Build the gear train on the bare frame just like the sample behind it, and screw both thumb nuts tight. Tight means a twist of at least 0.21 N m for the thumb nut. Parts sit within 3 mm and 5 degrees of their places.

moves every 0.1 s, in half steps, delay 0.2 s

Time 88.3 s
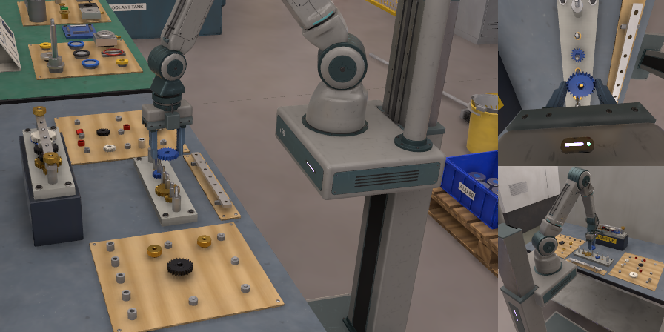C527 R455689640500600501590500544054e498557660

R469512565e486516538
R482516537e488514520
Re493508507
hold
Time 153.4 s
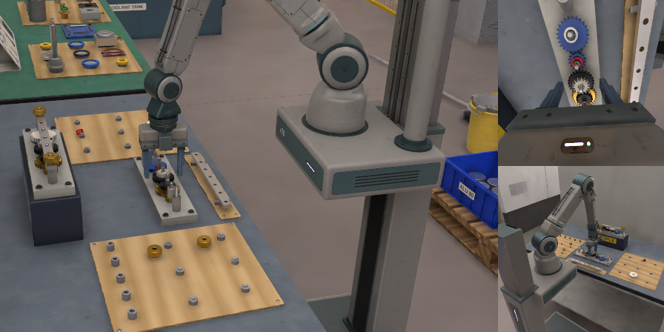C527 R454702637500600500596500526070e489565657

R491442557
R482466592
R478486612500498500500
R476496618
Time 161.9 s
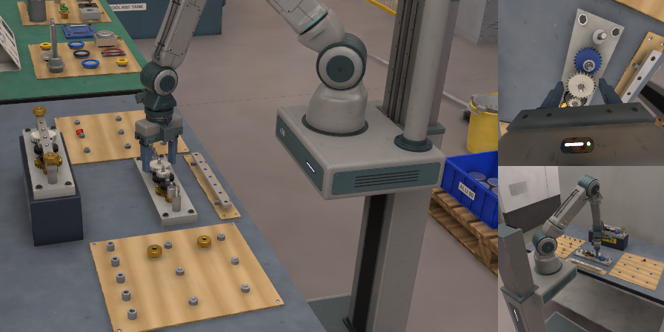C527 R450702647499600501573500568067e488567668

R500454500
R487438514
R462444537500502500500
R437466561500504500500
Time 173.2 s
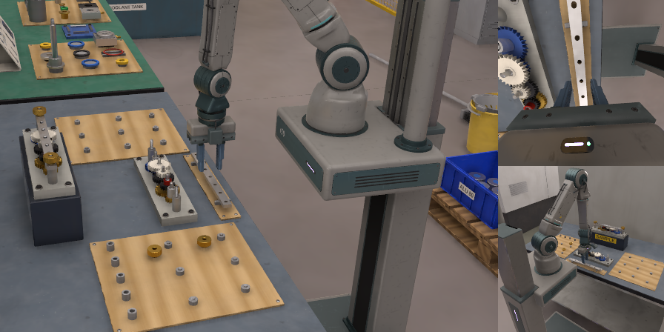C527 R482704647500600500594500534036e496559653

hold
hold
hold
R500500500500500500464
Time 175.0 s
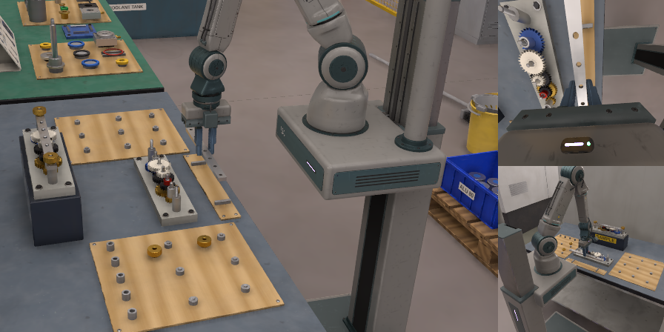C527 R476690645500600501594500534020e507551660

R413504468
R437508477
R468508487
R489502496
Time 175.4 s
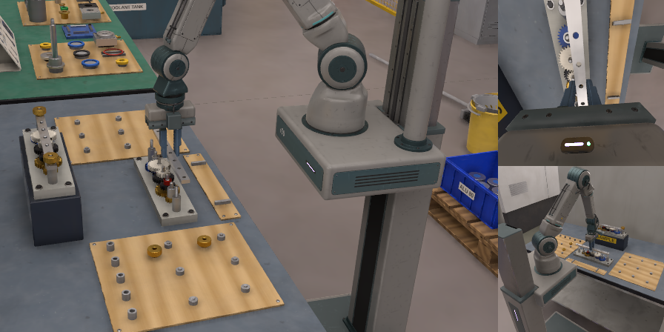C527 R456690638500600500594499534020e498557660

hold
hold
R502504500
R502510500
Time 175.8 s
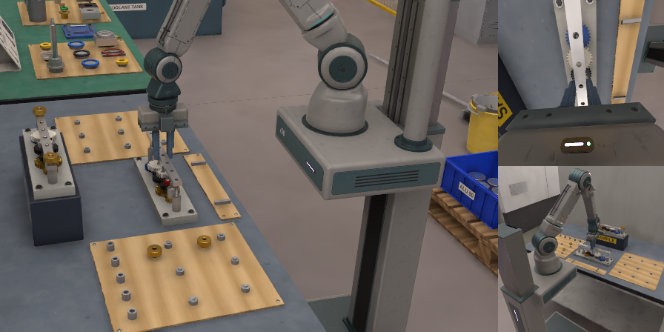C527 R454691637500600500594500534020e496559660

R502516500
R500516500
R500516502
R500514502
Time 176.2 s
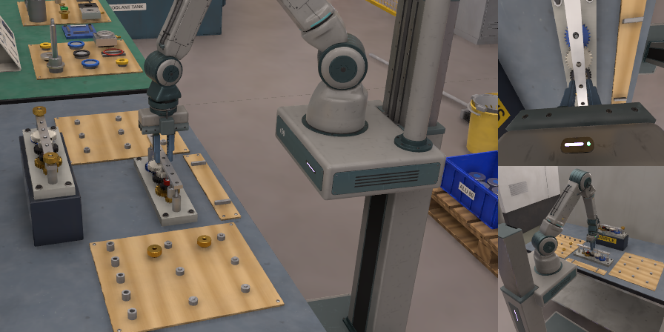C527 R454693637500600500594500534020e495560659

R500514500
R500512500
hold
R500502500
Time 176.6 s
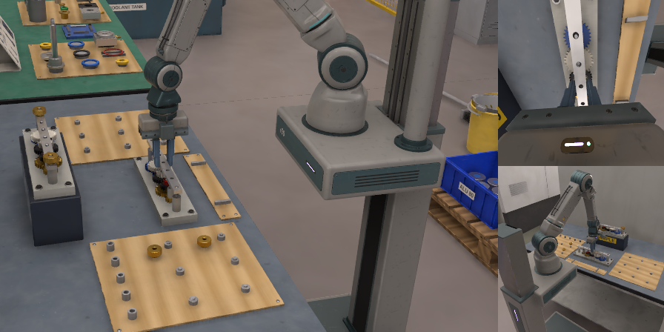C527 R454697637500600500594500534020e492562658

hold
hold
R500504500
R500510500
R500512500
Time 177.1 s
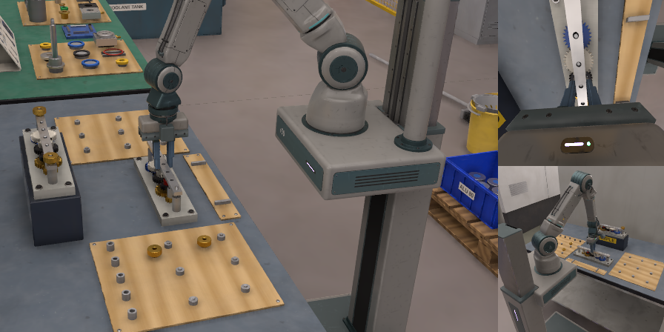C527 R454697637500600500594500534020e492562658

R500510500
hold
hold
R500500500
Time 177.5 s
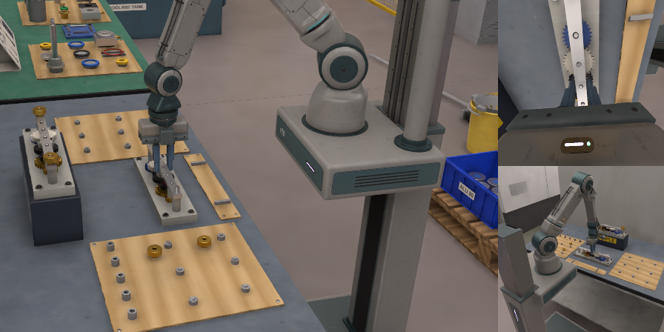C527 R454699637500600500594500534020e491564658

hold
hold
R500500500500500500522
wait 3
R500486498
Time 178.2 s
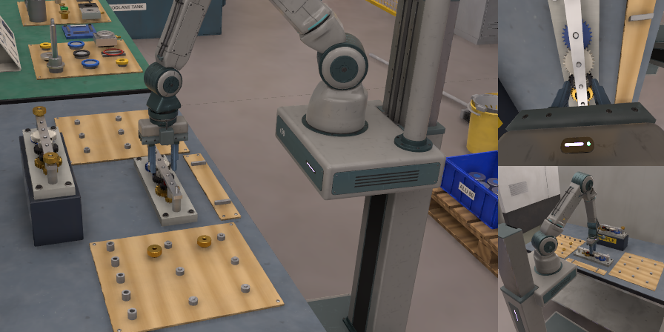C527 R454699637500600500594500534042e490564658

R502458492
R502446468
R504458431
R506482401
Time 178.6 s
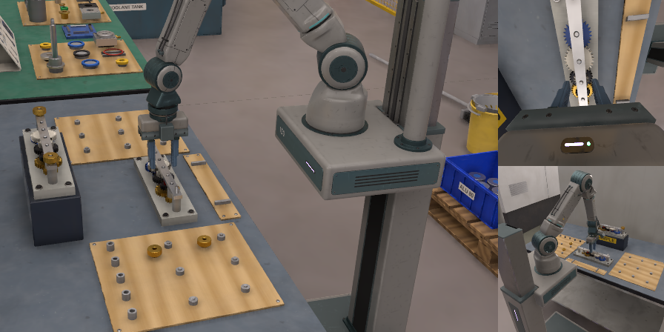C527 R454694636500600500594500534042e493562658

R506496389500502500500
R508500389
R508500389
R508500389
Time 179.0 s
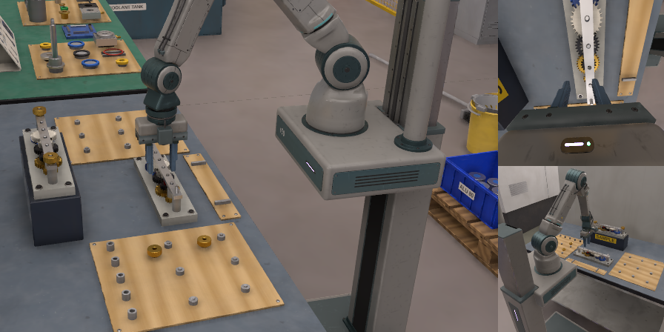C527 R455691617500600501594500534042e495560650

R508500389
R506500389500502500500
R506500389
R506500389
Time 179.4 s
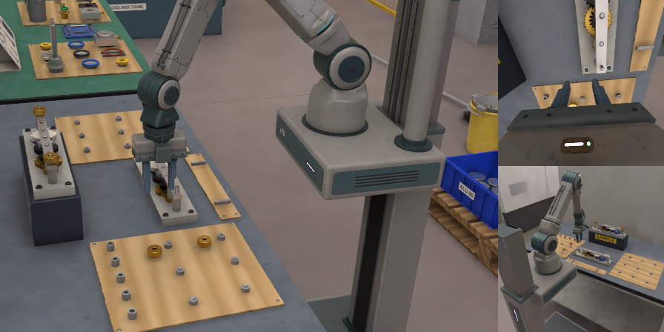C527 R456690595500600501594500533042e494563637

R507502391
R507516405
R504538431
R502554462
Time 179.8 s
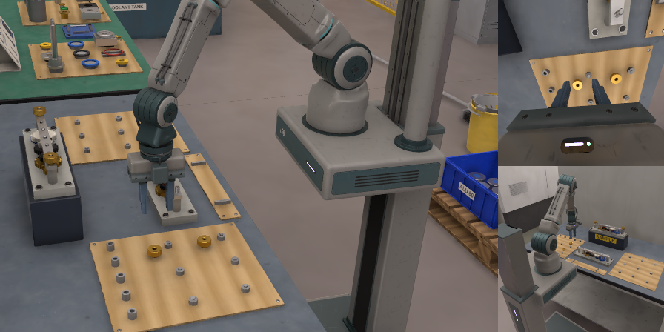C527 R457691573500600501595500533042e494569624

R501554486
R500540498498502502500
R500520502
hold
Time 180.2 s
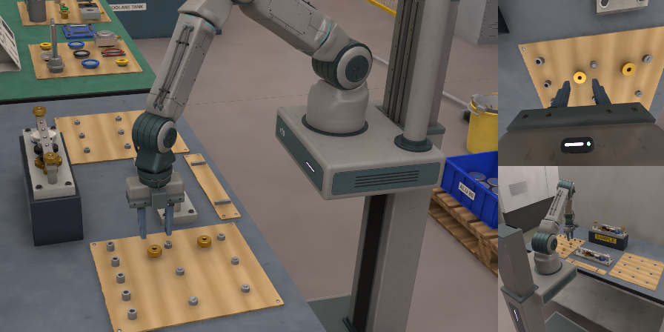C527 R458701565500600501595500532042e491578616

hold
R498520500
R496538497
R496546497
R498534498
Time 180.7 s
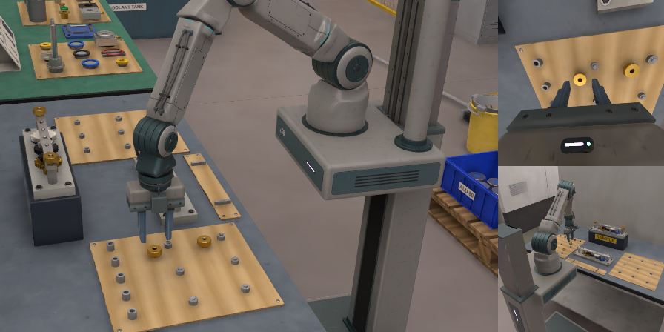C527 R458703565499600500595501532042e490580615

R500518500500500500500
hold
hold
hold
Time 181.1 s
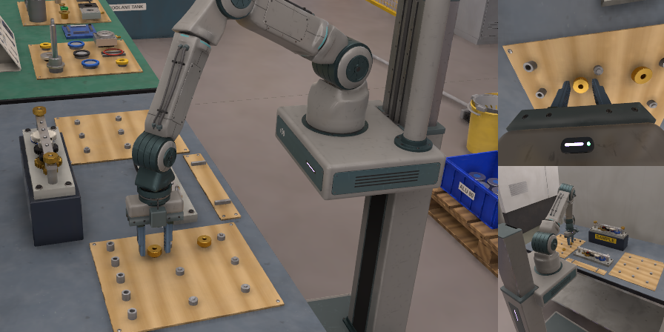C527 R457710565500600500595500532042e488585612

R500500502500500500460
R500500502500500500460
R500500500500500500471
R500500500
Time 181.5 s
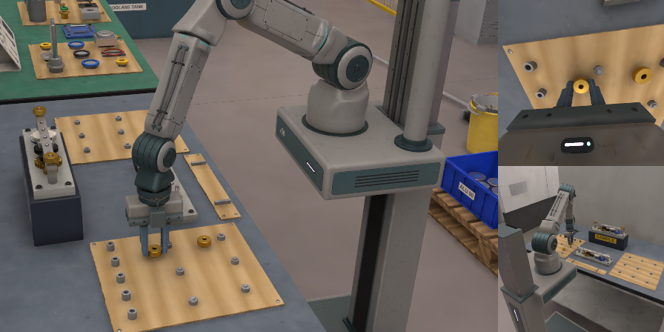C527 R457710565500600500595500532029e488585612

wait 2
R500482500
R500452500
R500422500
R500406502
R503414515500488498500
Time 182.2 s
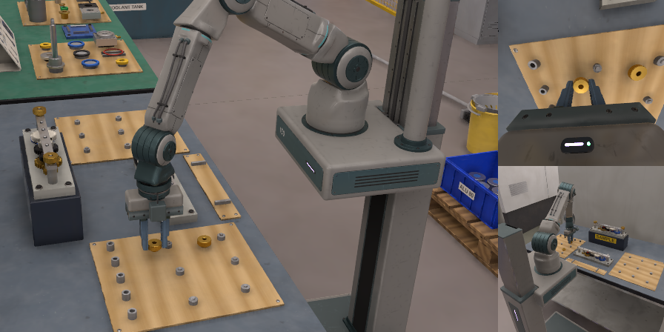C527 R457705565499600500595501532029e489582613

R507434538502466498500
R511462559500442498500
R513482570500426500500
R514496574500420500500
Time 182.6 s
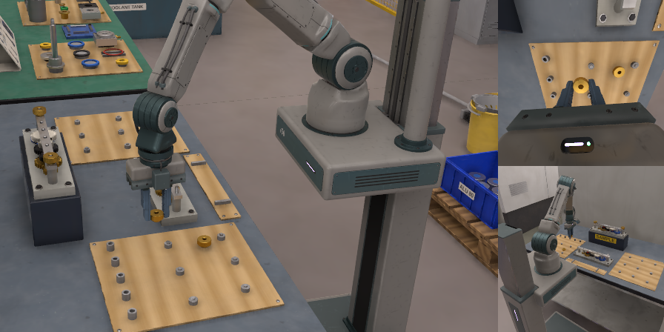C527 R458689570500600501589500546029e493572621

R514498574500418500500
R513500576500416498500
R513498576500416498500
R513498576500416500500
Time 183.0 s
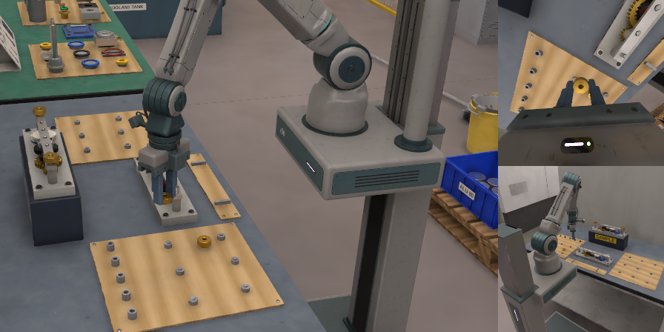C527 R461688584500600500552500586029e492566634

R513498576500416500500
R513502570500424500500
R511506559500436498500
R508508540500456498500
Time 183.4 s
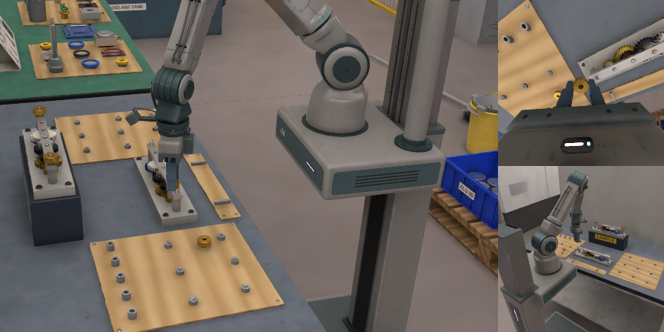C527 R464688601500600500490500599029e492563651

R504506519500478500500
hold
hold
R500498500
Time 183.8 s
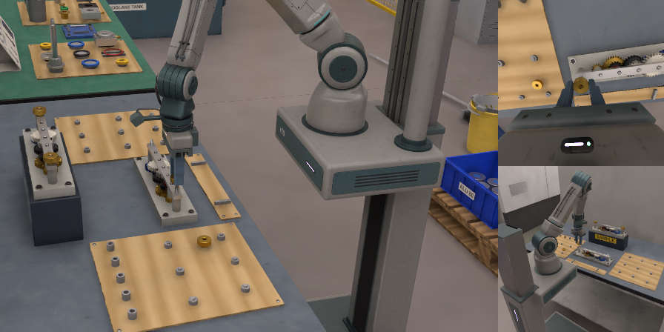C527 R465689607500600500470500595029e491563656

hold
hold
R500506502
R498512502
R498514502
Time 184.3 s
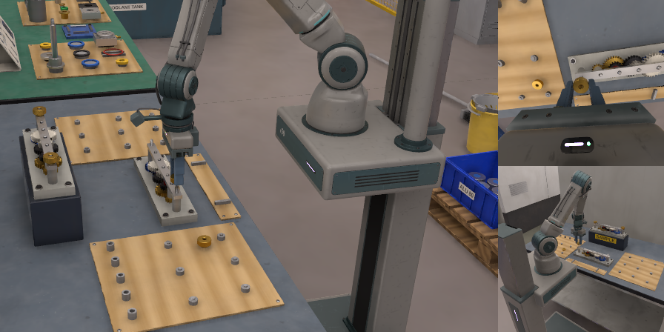C527 R465689607500600501470499595029e491563656

R500514500
R502514500
R500514500
R500512500
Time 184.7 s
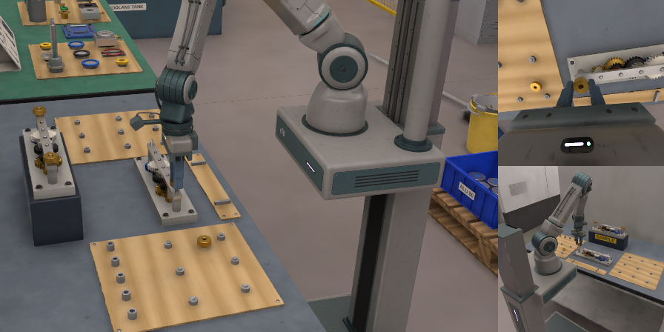C527 R465692607500600500470500595029e490564655

R500508500
hold
hold
R500500502500544500500
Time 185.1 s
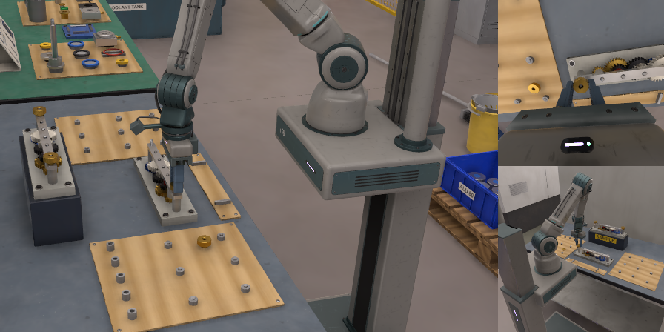C527 R465694607500600500470500595029e489566654

R500502502500588500500
R500502502500614500500
R500502502500616500500
R500502502500616500500
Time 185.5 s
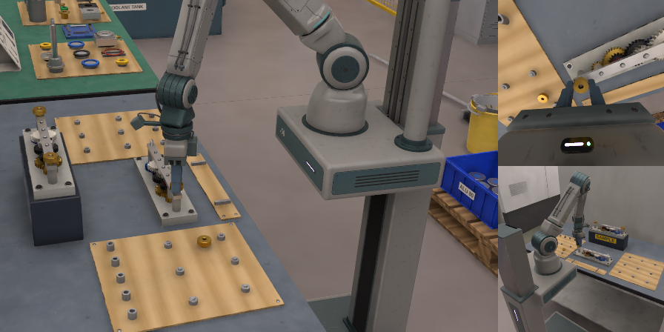C527 R465694607500600500507500600029e490564651

R500502502500616500500
R500502502500616500500
R500502502502616498500
R500502502502614498500
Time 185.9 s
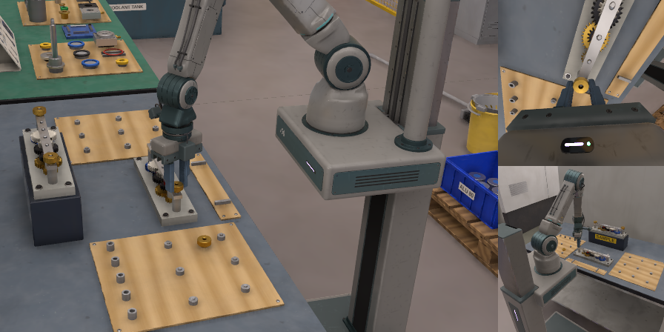C527 R465694607500600500583500556029e495561642

R500502502500614500500
R500500502500616500500
R497500504502616500500
R497500504502616500500
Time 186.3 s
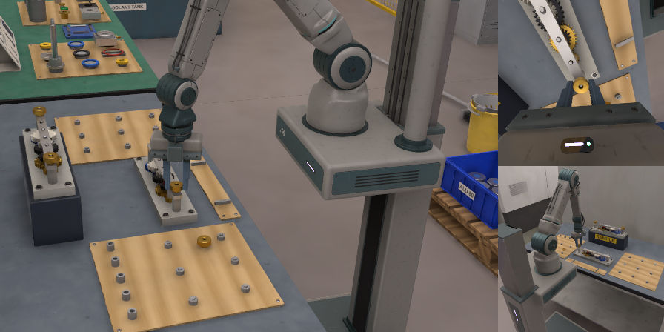C527 R465694607500600500599500490029e498560636

R497500504500614500500
R497500504500616500500
R497500504502616500500
R497500504502616500500
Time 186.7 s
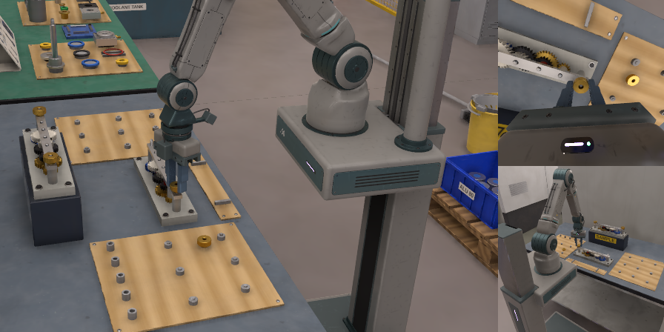C527 R465694606500600500562500421029e502560629

R497500504502614502500
R497500504502614502500e526506454
R497500505502616502500
R497500505500616500500
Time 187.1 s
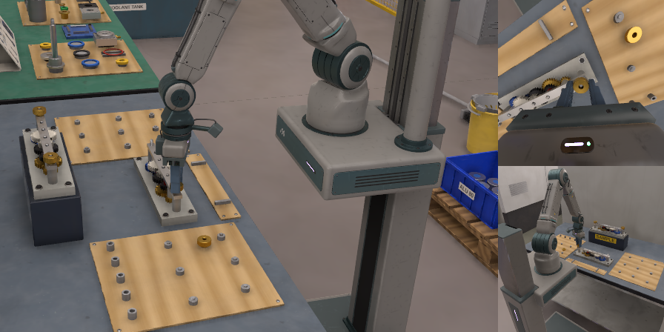C527 R465694606500600500487500401029e506560621

R497500505500616502500
R499500506502614500500
R499500504502614500500
R499500504502616500500
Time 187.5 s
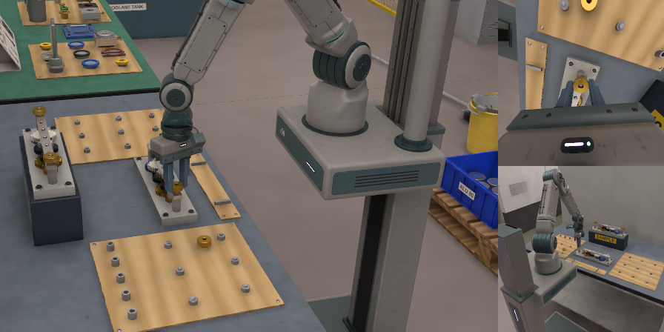C527 R465694606500600499419500441029e510562614

R497500504502616502500
R497500504502616502500
R497500505502616502500
R497500505502616502500
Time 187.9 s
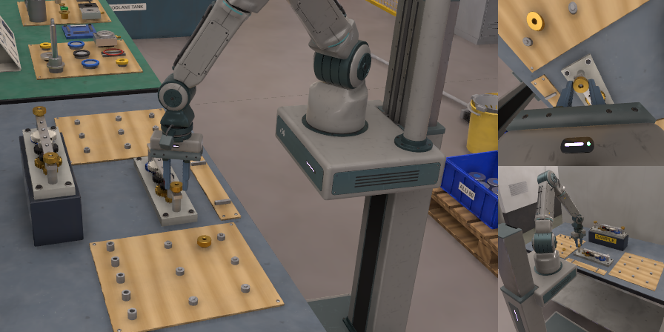C527 R465695606500600500401501516029e515564605

R495500505502614502500
R495500505502614502500
R495500505502608502500
R495500505502572502500
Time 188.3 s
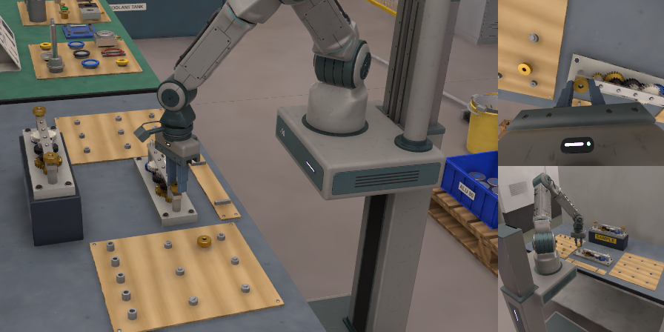C527 R465695606501600499443501582029e520569597

R495500505502530502500
hold
hold
R495500505502500502515
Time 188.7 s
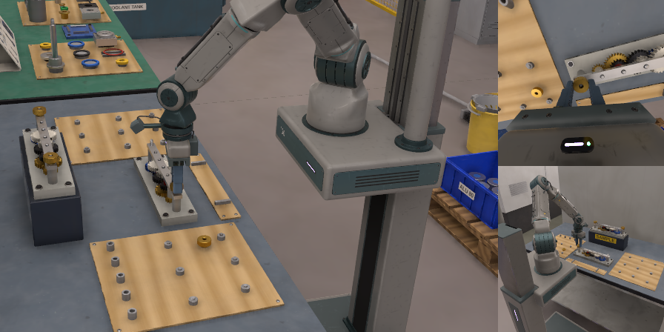C527 R465695606501600499481501598029e523572592

R495500505502500502511
hold
hold
R502500500500474500500
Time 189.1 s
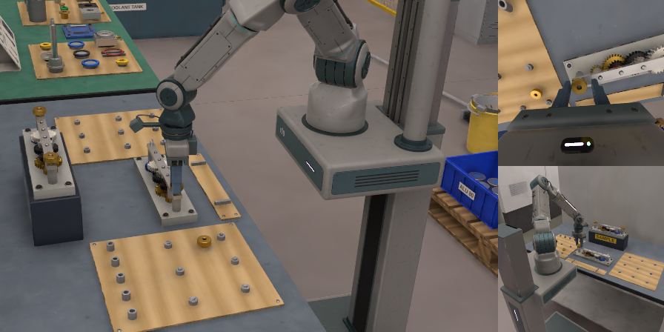C527 R464695607500600500482500598040e523572592

R502500500500430498500
R500500500500394498500
R500500500500380498500
R500500500500380500500e480478537
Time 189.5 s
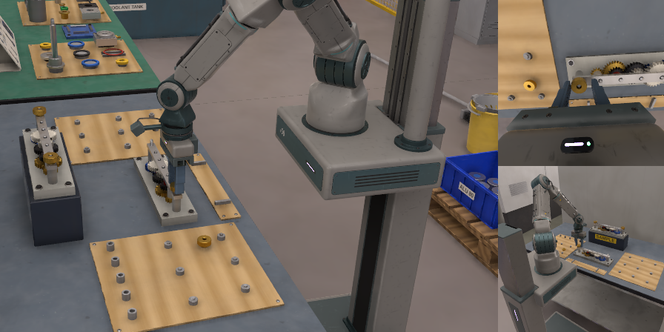C527 R465695607500600500454500589040e521571594

R500500502500380500500
R500500500500380498500
R500500500500380498500
R498498500500380500500
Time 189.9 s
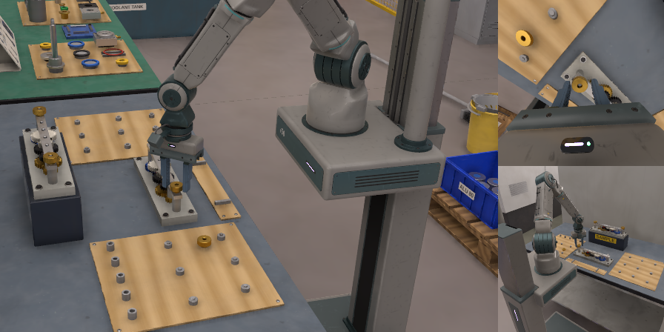C527 R465695607500600500403500525040e517566602

R500500500500380500500
R500500500500380498500
R500500500500380498500
R500498500500382498500
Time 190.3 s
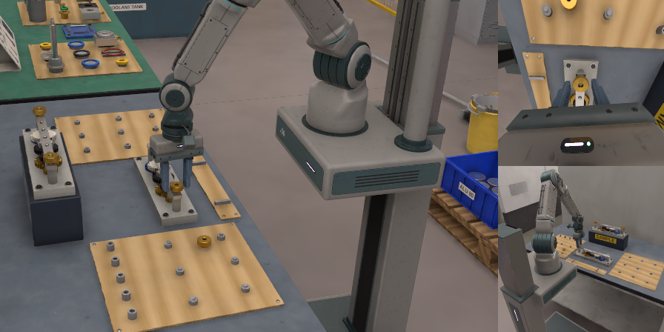C527 R465695607500600500417500445040e512563610

R502500500500382500500
R500500500500380500500
R500500500500380498500
R500500500500380498500
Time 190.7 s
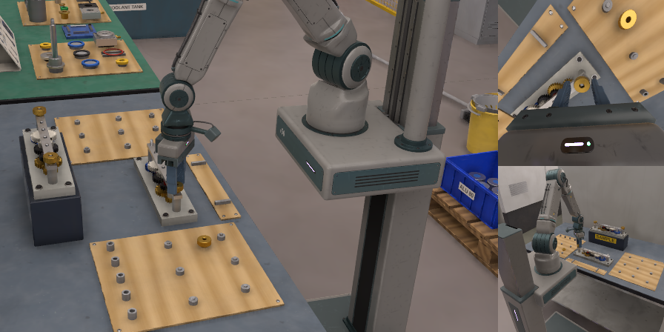C527 R465695607500600500484500401040e508561618

R500500498500380498500
R500500498500380500500
R500500500500382500500
R502500500500382500500
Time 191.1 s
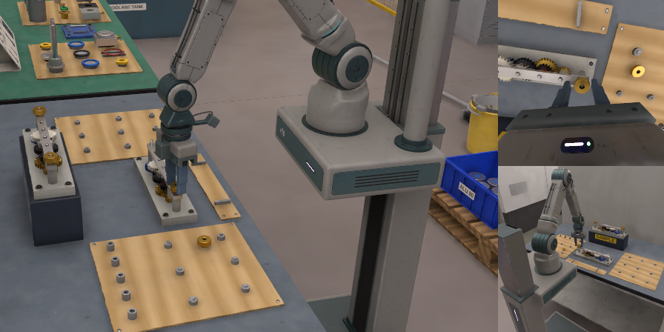C527 R464695607500600501563500422040e503560626

R502500500500382498500
R500500500500380498500
R500500500498380500500
R500500500498380500500
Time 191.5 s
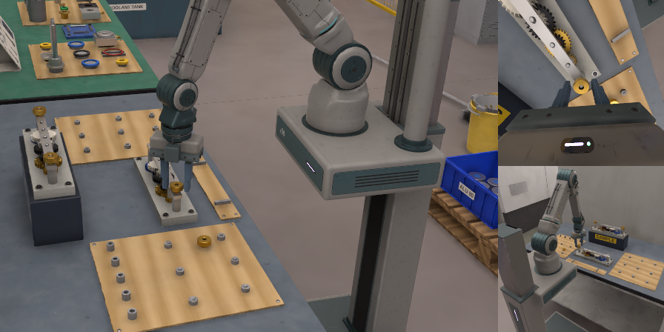C527 R465695607500600501600500494040e499560634

R502500500500380500500e481508535
R500500500500380500500
R500500498500382500500
R500500500500382500500
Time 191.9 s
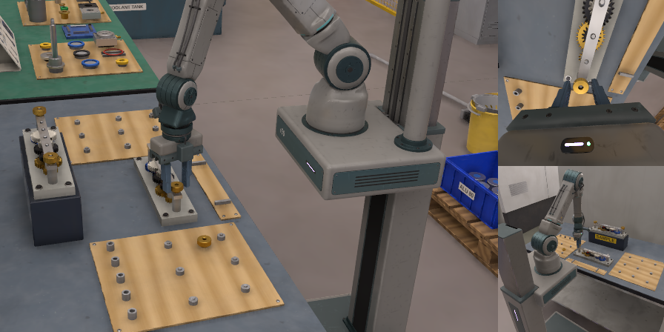C527 R464695607500600500571500570040e495562642

R500500500500380500500
R500500500498380500500
R500500500498380500500
R500500500498406500500
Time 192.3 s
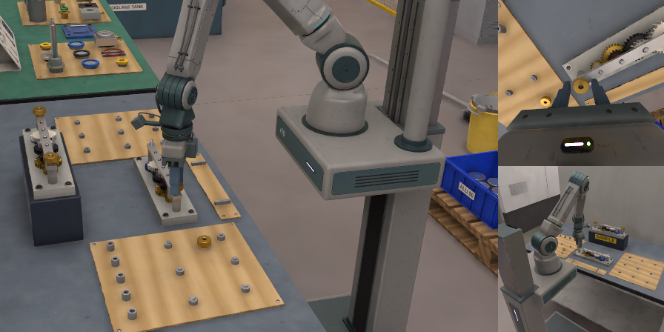C527 R464695607500600501496499600040e491564650

R502500500500450500500
hold
hold
hold
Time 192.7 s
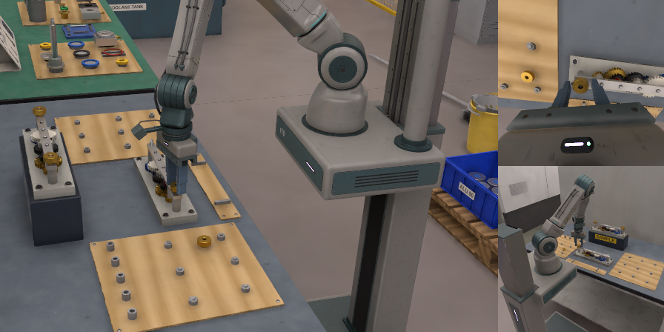C527 R465695607500600500446500584040e487568657

R498500500500500500460
hold
hold
hold
R500500500500508500500
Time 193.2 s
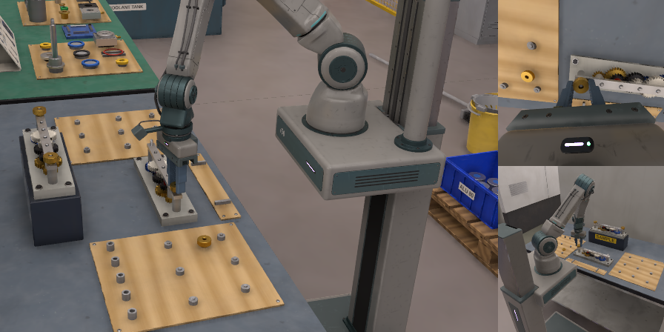C527 R465695607500600500446500584029e487568657

R500500500500546500500
R500500500500590500500
R500500502500614500500
R500500502500620500500
